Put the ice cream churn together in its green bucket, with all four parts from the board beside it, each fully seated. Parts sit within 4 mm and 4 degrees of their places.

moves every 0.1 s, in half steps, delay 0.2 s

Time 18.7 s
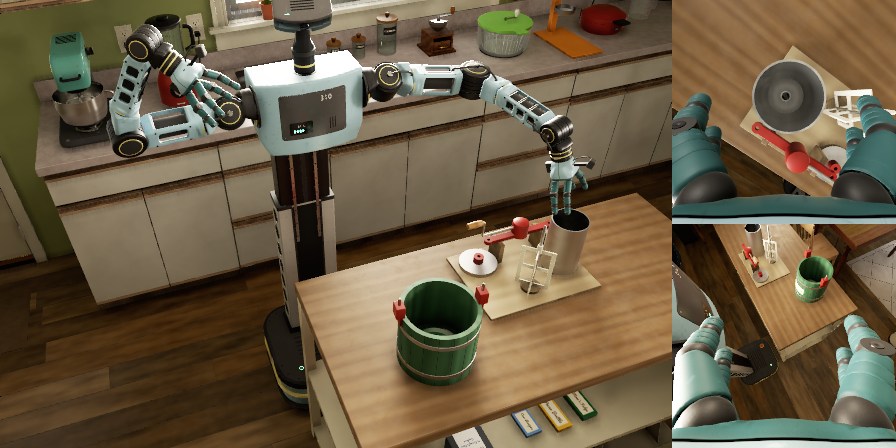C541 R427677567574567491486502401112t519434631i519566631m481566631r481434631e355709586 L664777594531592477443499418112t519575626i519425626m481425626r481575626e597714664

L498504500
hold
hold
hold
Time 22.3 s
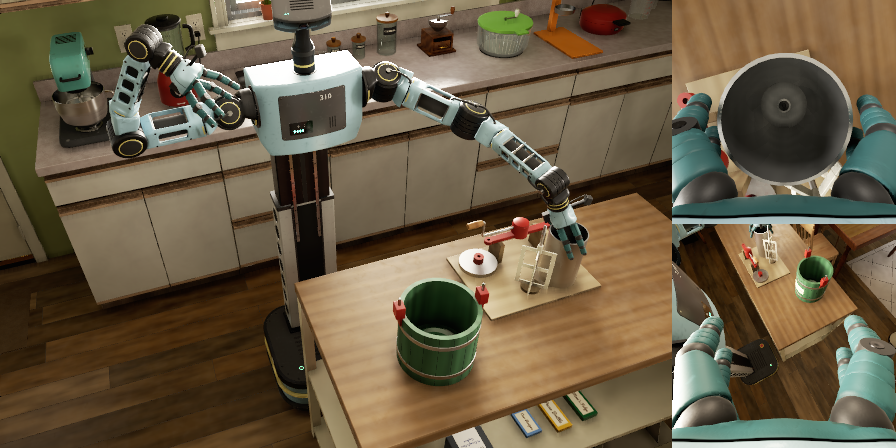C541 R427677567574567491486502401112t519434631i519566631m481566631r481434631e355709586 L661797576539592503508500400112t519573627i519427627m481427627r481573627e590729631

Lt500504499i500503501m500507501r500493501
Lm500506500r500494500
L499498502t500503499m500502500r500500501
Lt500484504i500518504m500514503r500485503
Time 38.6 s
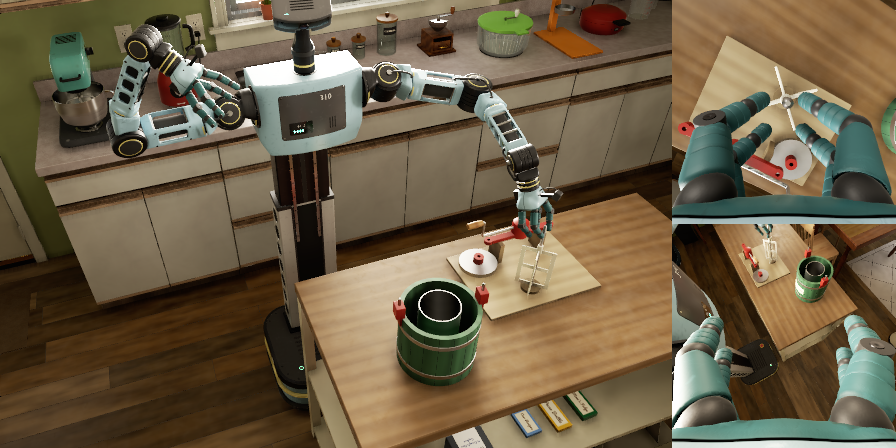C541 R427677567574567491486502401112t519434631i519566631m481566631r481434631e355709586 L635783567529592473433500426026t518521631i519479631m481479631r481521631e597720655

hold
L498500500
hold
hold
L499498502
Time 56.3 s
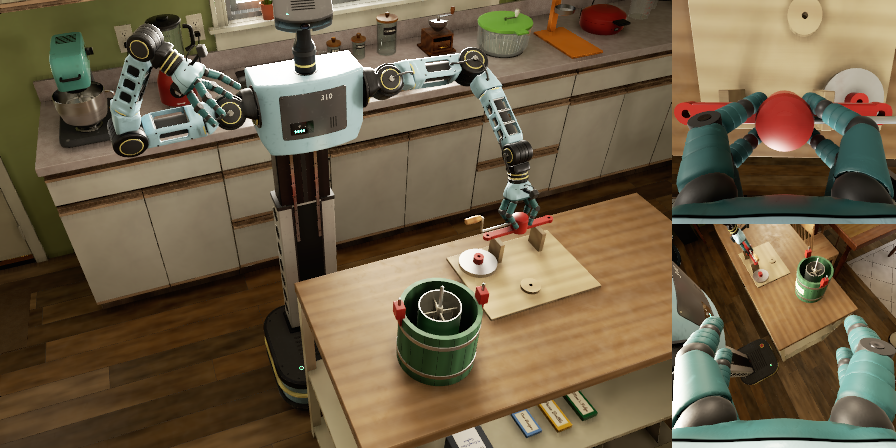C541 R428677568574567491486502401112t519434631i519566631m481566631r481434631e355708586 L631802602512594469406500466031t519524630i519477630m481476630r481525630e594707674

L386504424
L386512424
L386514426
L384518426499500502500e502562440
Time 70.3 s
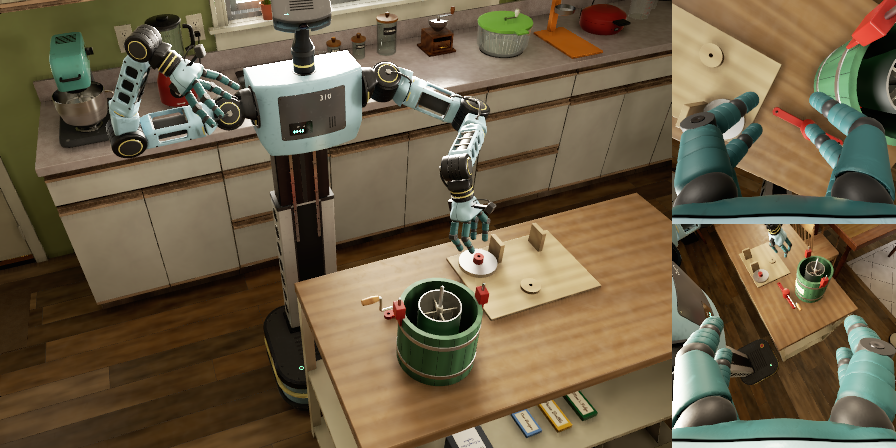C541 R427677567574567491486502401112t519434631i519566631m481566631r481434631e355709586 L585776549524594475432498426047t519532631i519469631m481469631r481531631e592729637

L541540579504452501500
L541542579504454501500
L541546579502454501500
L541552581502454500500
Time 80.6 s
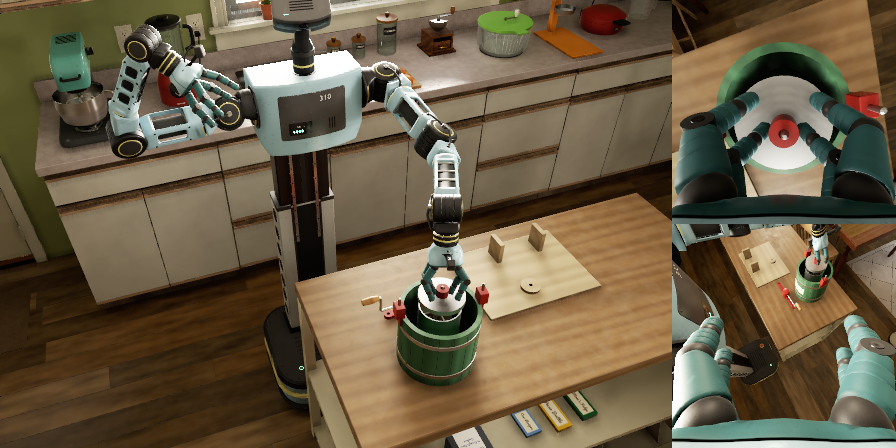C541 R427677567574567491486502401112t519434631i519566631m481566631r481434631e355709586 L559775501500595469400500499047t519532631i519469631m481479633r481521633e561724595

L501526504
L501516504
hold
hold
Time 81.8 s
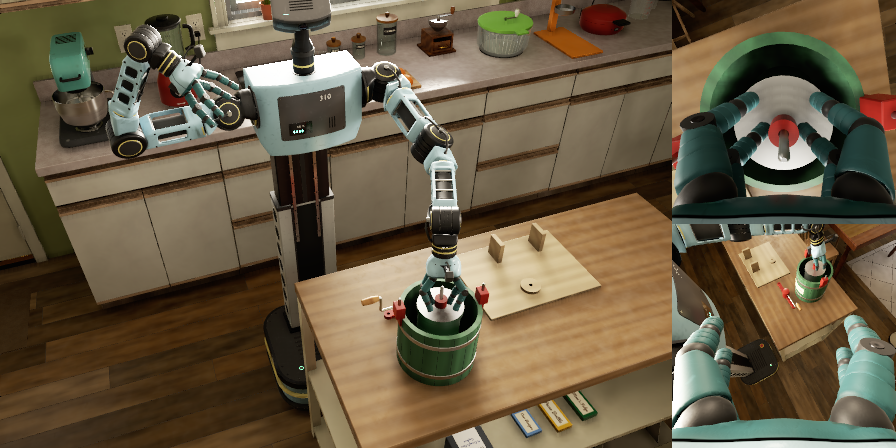C541 R427677567574567491486502401112t519434631i519566631m481566631r481434631e355709586 L559783501500595469400500499048t519532631i519468631m481478633r481523633e559727594

L501480504t500501500i500498500m500487498r500512498
L501462506m500495499r500505499
L502436508
L500416518500498500500i500501500
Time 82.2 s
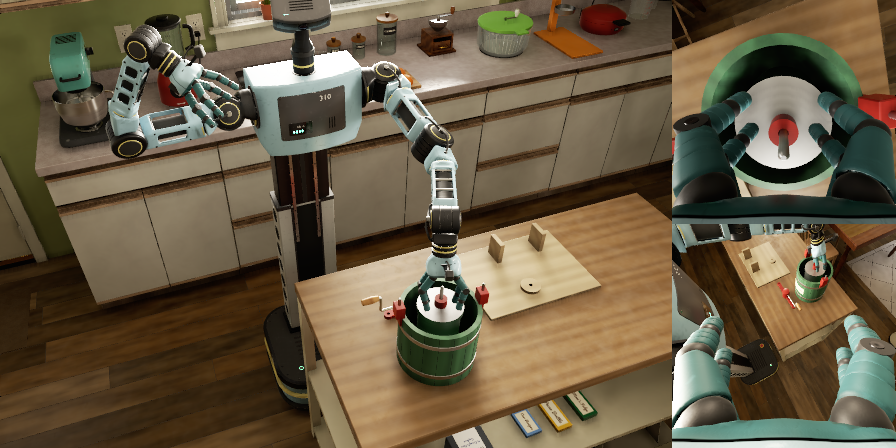C541 R427677567574567491486502401112t519434631i519566631m481566631r481434631e355709586 L559782500500595469400500499062t519539631i519461631m481463632r481537632e559726595

L497416550500496500500m500501500r500499500e555496534
L494432590500492500500
L493460619500488500500
L492486635500486500500
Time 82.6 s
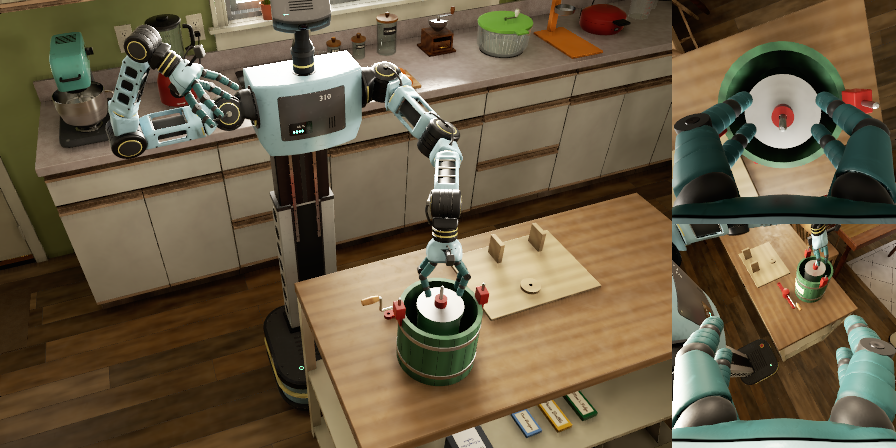C541 R427677567574567491486502401112t519434631i519566631m481566631r481434631e355709586 L558770503501595469400500498059t519538631i519462631m481462631r481538631e565723597

L490518636502484501500
L489544628502482501500
L489572613502482501500
L490592599502482501500
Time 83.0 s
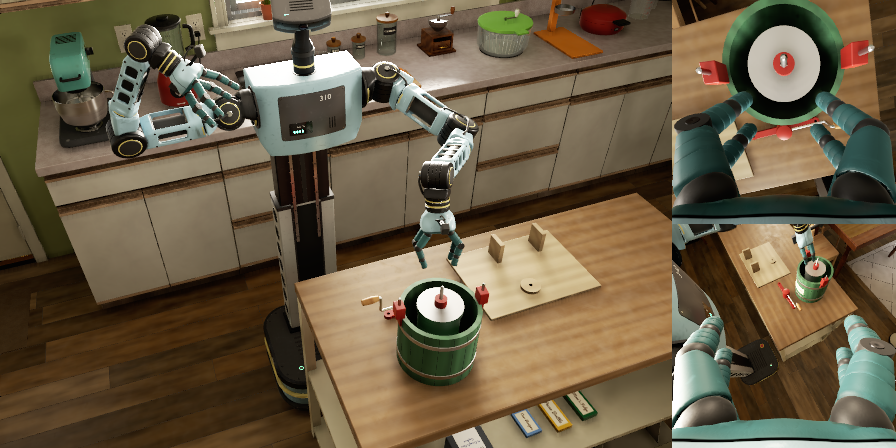C541 R427677568574567491486502401112t519434631i519566631m481566631r481434631e355709586 L557766524504594467400501490059t519538631i519462631m481462631r481537631e580728613

L492610582502482501500
L493620567502482501500
L495628550502482501500
L496628538500484502500
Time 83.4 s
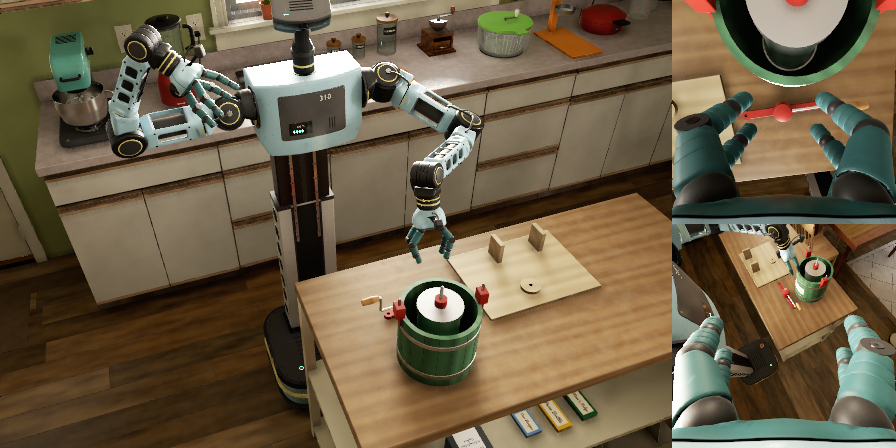C541 R427677567574567491486502401112t519434631i519566631m481566631r481434631e355709586 L555780541507594468402500479059t519538631i519462631m481462631r481537631e587734626

L498624525500486500500
L498612517500490500500
L498590511500492500500
L499566506
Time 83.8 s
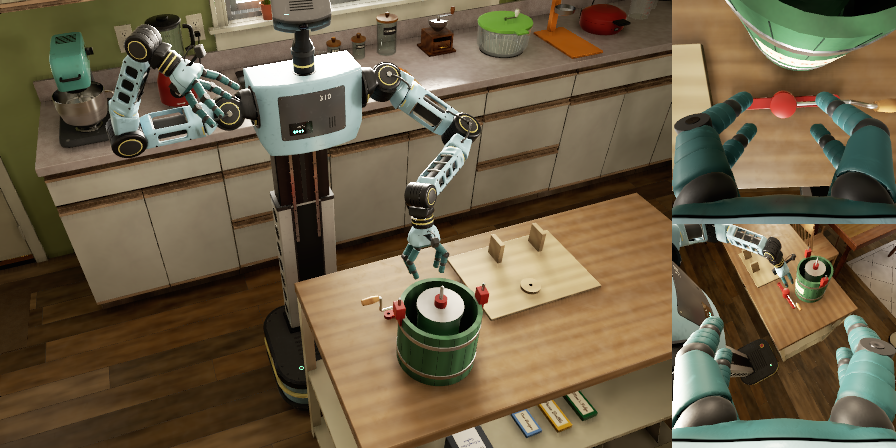C541 R427677567574567491486502401112t519434631i519566631m481566631r481434631e355708586 L555799547509595470404500471059t519538631i519462631m481463631r481537631e585741632

L501538504
hold
hold
hold
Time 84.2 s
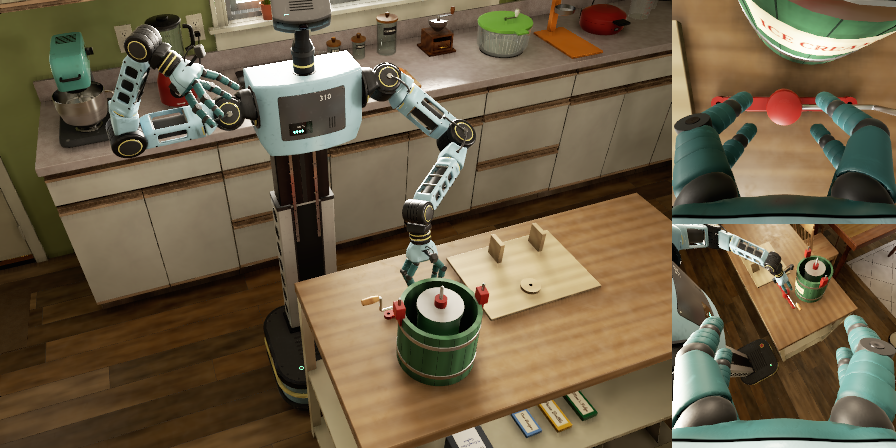C541 R427677567574567491486502401112t519434631i519566631m481566631r481434631e355709586 L555815549511595471406500466059t519538631i519462631m481463631r481537631e583746632

hold
hold
hold
L500498500
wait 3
L500510502
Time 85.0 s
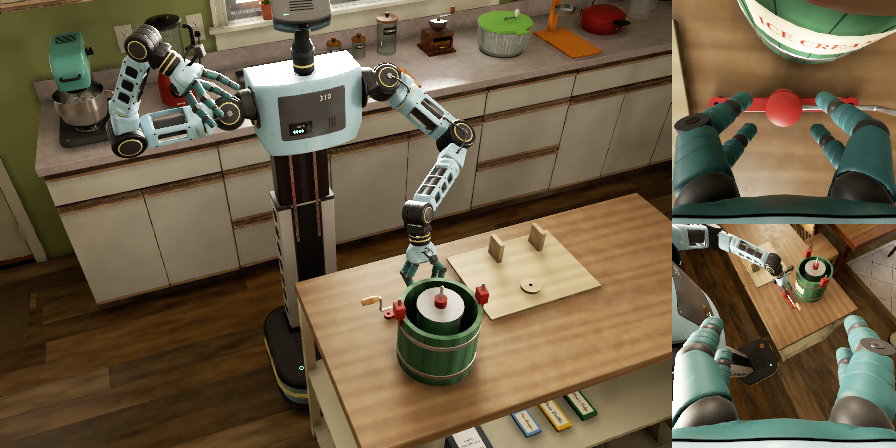C541 R427677567574567491486502401112t519434631i519566631m481566631r481434631e355709586 L555816549511595470406500466059t519538631i519462631m481463631r481537631e582746632

L500522502
L501538504
L501548504498498500500
L499550504
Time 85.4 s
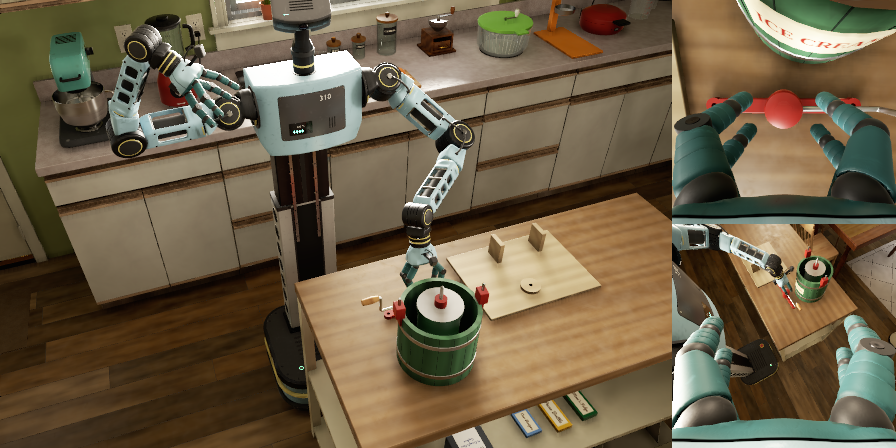C541 R427677567574567491486502401112t519434631i519566631m481566631r481434631e355709586 L555818549511595470406500466059t519538631i519462631m481463631r481537631e582746632

L499546504
L500538502
L500532502
L500520502
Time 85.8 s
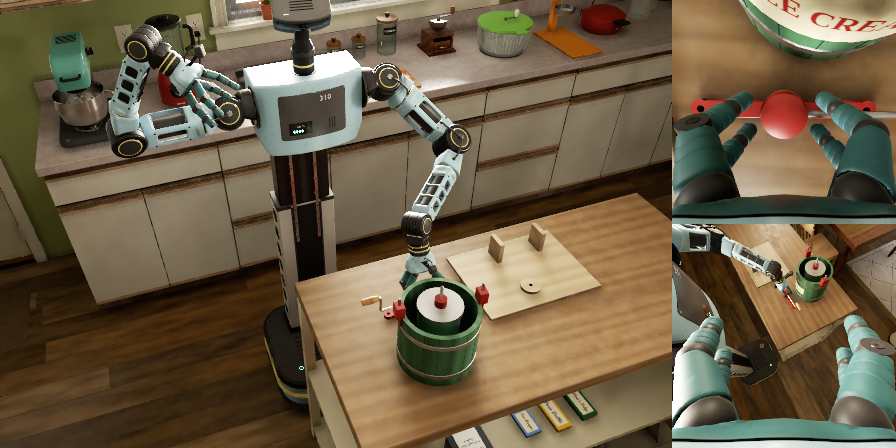C541 R427677567574567491486502401112t519434631i519566631m481566631r481434631e355709586 L555825549511595470406500465059t519538631i519462631m481463631r481537631e580749631

hold
hold
hold
Lt500494500i500506500m500506500r500494500
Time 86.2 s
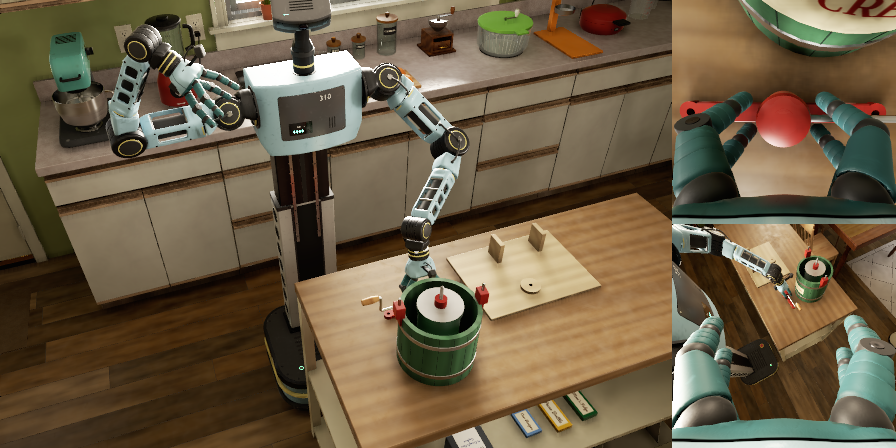C541 R427677567574567491486502401112t519434631i519566631m481566631r481434631e355709586 L555830549511595470406500465059t519538631i519462631m481463631r481537631e578751631

Lt500488500i500512500m500512500r500488500
Lt500488500i500512500m500512500r500488500
Li500508500r500492500
Lt500493498i500510498m500511497r500489497
Lt500487496i500520494m500521493r500479493
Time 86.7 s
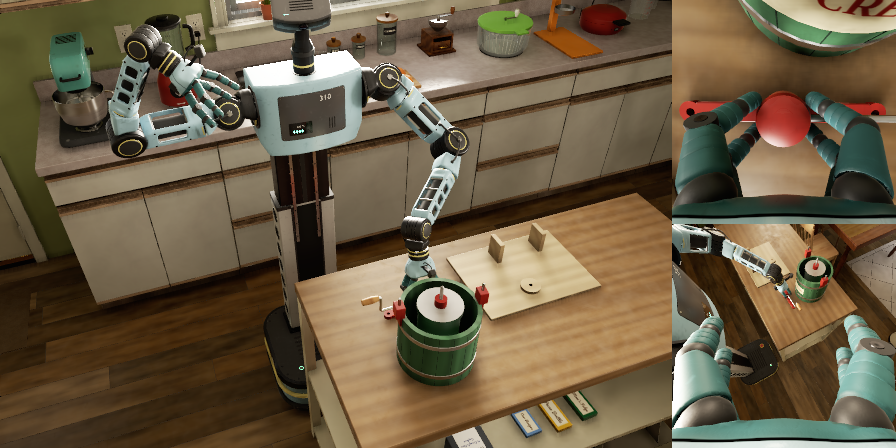C541 R427677567574567491486502401112t519434631i519566631m481566631r481434631e355709586 L554830549511595470406500465041t519528631i519471631m481471632r481529632e578751631

Lt500482493i500529489m500530488r500471488
Li500527489
Lm500528489
Lt499484495i500526490
Li500525490m500527489
Lt499485495
hold
Lm500527490r500474490
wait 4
L499496504
hold
hold
hold
L500484502
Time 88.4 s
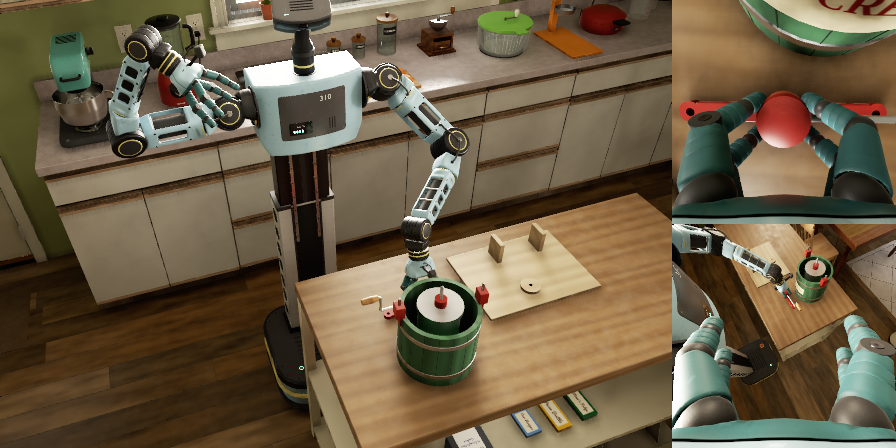C541 R427677567574567491486502401112t519434631i519566631m481566631r481434631e355709586 L554830549511595470406500465031t519523630i519476630m481475631r481524631e578751631

L500470502
L500446502t500484495i500526490m500528489r500472489
L501428504t500483494i500527489m500529488r500471488
L501404504
L500386502
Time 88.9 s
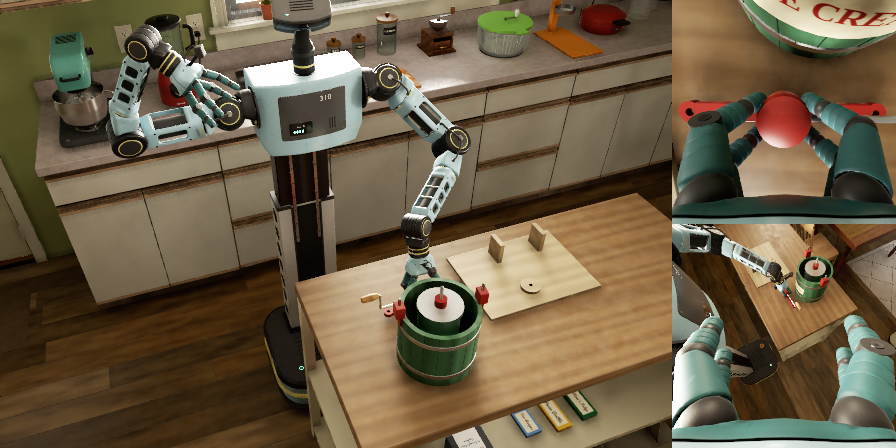C541 R427677567574567491486502401112t519434631i519566631m481566631r481434631e355709586 L554826549511595470406500465031t519523630i519476630m481475631r481524631e579749631

L499374502
L498370500
L501368498500502500500
L501368494500504500500
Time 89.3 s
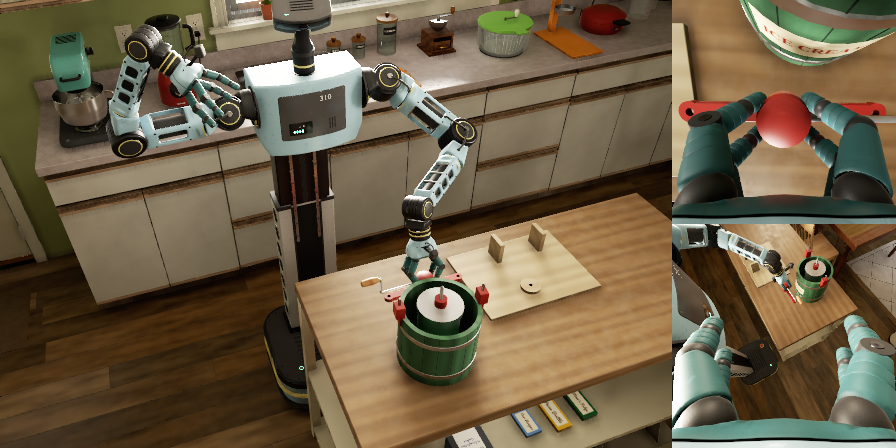C541 R427677567574567491486502401112t519434631i519566631m481566631r481434631e355709586 L554809549511595470406500466031t519523630i519476630m481475631r481524631e584744632

L503368485500506500500
L502370475500506500500
L504374462500506502500
L505378450500508502500
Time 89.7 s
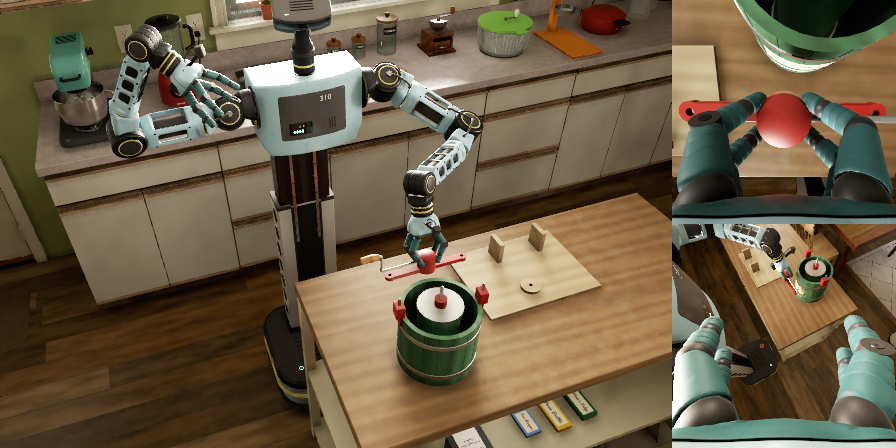C541 R427677567574567491486502401112t519434631i519566631m481566631r481434631e355709586 L555787548511595469406500467031t519523630i519476630m481475631r481524631e587737631

L505386435500508502500
L507396422500508500500
L508410410500508500500
L508426400500508500500
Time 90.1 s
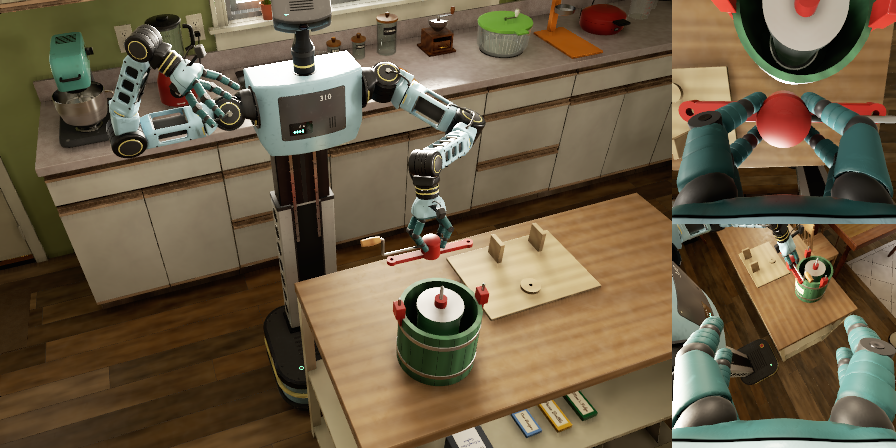C541 R427677567574567491486502401112t519434631i519566631m481566631r481434631e355709586 L556767539509595470404500471031t519523630i519476630m481475631r481524631e586730622

L510446393498506500500
L510466391498506500500
L510490401
L508508420498504499500
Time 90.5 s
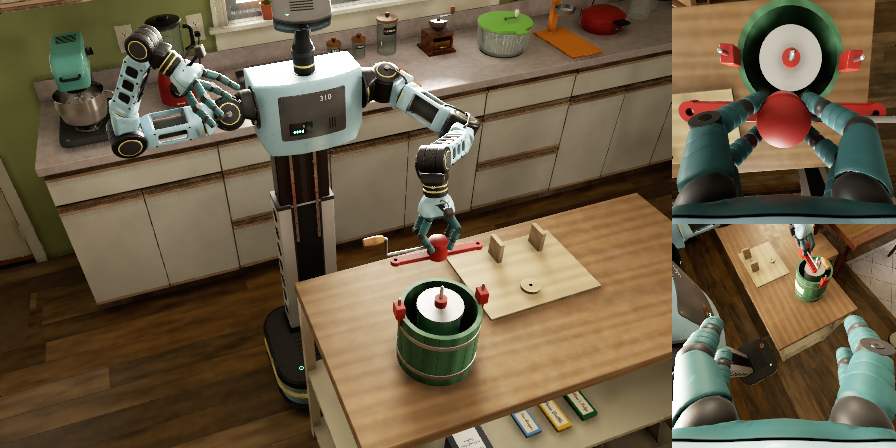C541 R427677567574567491486502401112t519434631i519566631m481566631r481434631e355709586 L557754522507595471403500476031t519523630i519476630m481475631r481524631e578723608

L506522447
L504526472
L504518491
hold
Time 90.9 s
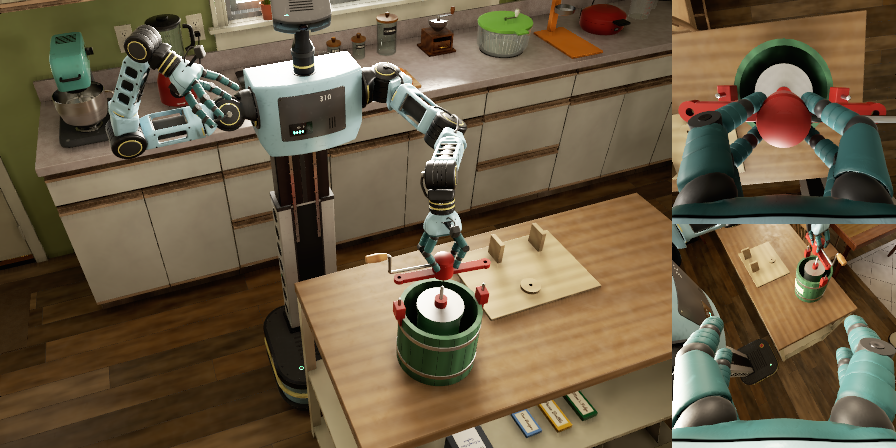C541 R427677567574567491486502401112t519434631i519566631m481566631r481434631e355709586 L558755507506596471402500478031t519523630i519476630m481475631r481524631e567718597

hold
hold
L499496504498500500500
hold
